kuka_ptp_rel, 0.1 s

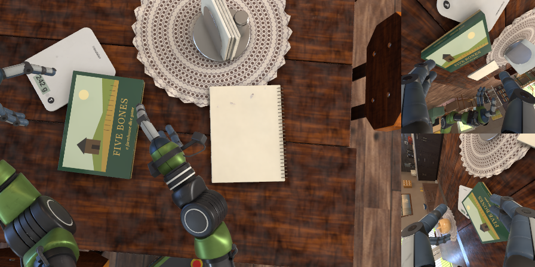R joints -65 38 66 59 -23 111, 374 546 227, 21 77 -60, 10 -63 -77, 79, tips 0 -48 146, 12 47 147, -12 48 146. L joints 93 44 69 72 -111 134, 207 766 221, 40 -40 -82, 91 18 36, 118, tips 0 68 146, 12 -67 147, -12 -67 147. Torso joints 560. Camera 362 384 1056, 9 9 -99, 76 -65 1

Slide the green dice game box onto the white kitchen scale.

R: PTP_REL {A1 1.28, A2 -2.16, A3 3.20, A4 -1.17, A5 -0.67, A6 1.33}
R: GRIP(79.3)
L: PTP_REL {A1 -0.50, A2 -3.26, A3 6.09, A4 -1.72, A5 0.00, A6 -0.66}
L: GRIP(126.1)
L: SET_thumb({thumb_x 0.0, thumb_y 1.7, thumb_z 0.2})
L: SET_middle({middle_x 0.0, middle_y -1.5, middle_z 0.1})
